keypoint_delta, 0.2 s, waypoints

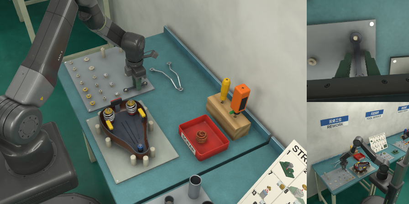R -87 984 1065, 0 100 0, 45 0 -89, 28. Base. Camera 1002, -1 72 70, 100 1 0

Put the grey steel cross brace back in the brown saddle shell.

R500500500513499476488500525 B500500500
